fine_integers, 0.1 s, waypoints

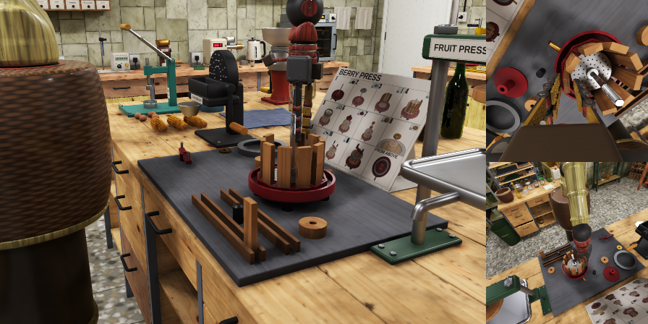R 579 -277 978, -1 0 -100, -81 -58 1, 25. Base. Camera -98 -1048 1234, 53 79 -31, 83 -56 0
57941,-27712,97804,27912,-14289,-173,2504,0,0,0

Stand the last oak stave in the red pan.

57383,-28541,103804,27951,-14317,-61,2805,39,-23,0
